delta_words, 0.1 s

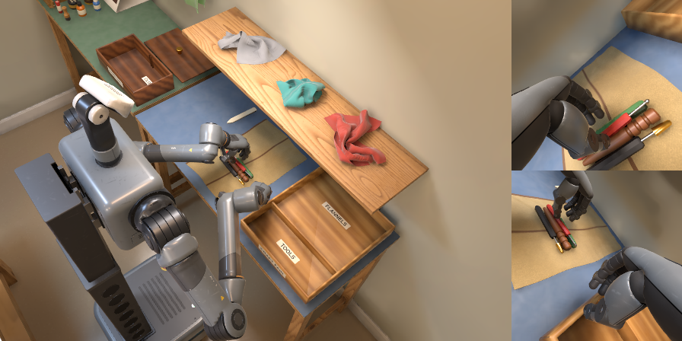R 63 1321 776, 1 100 0, 41 0 91, 23, tips 17 27 124, 25 67 125, 6 67 125, -14 67 121. L 2 1363 997, 1 100 0, -82 1 -57, 24, tips 16 -26 124, 25 -67 125, 6 -67 125, -14 -67 121. Base. Camera 2259, 4 82 57, 100 -5 0

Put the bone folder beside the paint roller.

R right 0t500500500i500500500m500500500r500500500 L left 9 up 10 away 13 tipaway 1 cw 4 tipleft 1 open 1t500500500i500500500m500500500r500500500 B500500500
